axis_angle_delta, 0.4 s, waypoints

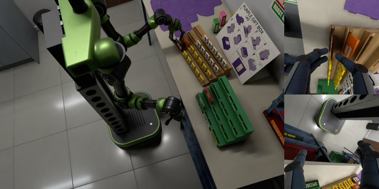R 279 -346 925, -17 46 -87, -52 71 48, 126, tips 0 -75 146, 12 74 147, -12 74 147. L 522 130 951, 10 -27 -96, 99 9 8, 17, tips 0 18 146, 12 -17 147, -12 -17 146. Base. Camera 150 -831 2210, 1 46 -89, 94 -30 -15

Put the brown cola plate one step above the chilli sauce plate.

right rotation: -0.86 -0.49 0.10 0.1; middle: 0.0 0.0 0.0
left position: 0.2 0.0 -3.1; rotation: 0.15 0.98 -0.08 0.1; gripper: 1.7; thumb: 0.0 0.0 0.0; index: 0.0 0.0 0.0; middle: 0.0 0.0 0.0
base: 0.0 0.0 0.0
